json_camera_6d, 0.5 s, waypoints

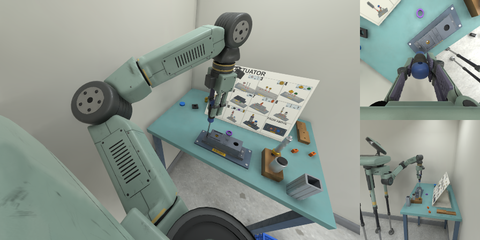R 130 -45 467, 1 73 68, 33 64 -69, 31. Base. Camera 486, 0 -73 -68
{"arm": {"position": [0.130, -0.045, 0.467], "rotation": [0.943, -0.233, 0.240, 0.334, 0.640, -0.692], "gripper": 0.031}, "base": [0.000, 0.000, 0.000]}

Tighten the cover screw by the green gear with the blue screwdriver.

{"arm": {"position": [0.122, -0.046, 0.450], "rotation": [0.913, -0.275, 0.300, 0.407, 0.621, -0.670], "gripper": 0.000}, "base": [0.000, 0.000, 0.000]}
